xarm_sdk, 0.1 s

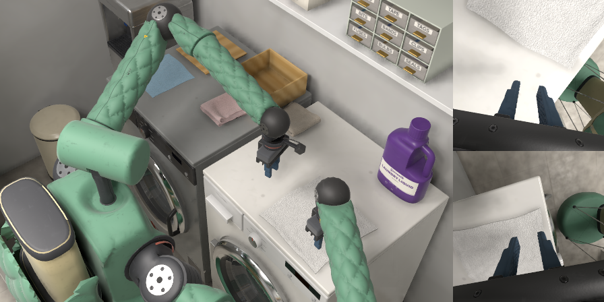R 495 -377 966, 0 0 -100, -100 5 0, 30. L 560 -88 961, 0 1 -100, -97 -25 -1, 28. Base. Camera -224 -897 2265, 41 54 -73, 78 -62 -2
right.set_servo_cartesian([495.0, -377.4, 966.4, -179.8, 0.1, -92.7])
right.set_gripper_position(229)
left.set_servo_cartesian([559.5, -87.9, 961.0, -179.7, 0.2, -75.3])
left.set_gripper_position(215)
base.move(0.0, 0.0, 0.0)

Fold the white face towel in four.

right.set_servo_cartesian([495.0, -377.7, 966.6, -179.7, 0.1, -92.7])
left.set_servo_cartesian([508.2, -126.8, 963.5, -179.8, 0.1, -86.2])
left.set_gripper_position(203)
